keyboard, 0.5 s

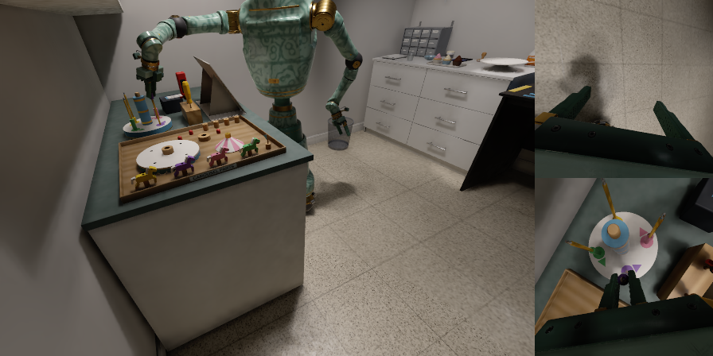R -536 261 1114, -34 93 13, 33 -1 94, 17. L 476 695 1537, 41 89 -22, 16 -31 -94, 110. Base. Camera 1233, -4 55 83, 100 6 0

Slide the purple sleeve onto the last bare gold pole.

R> a1 f66 x5
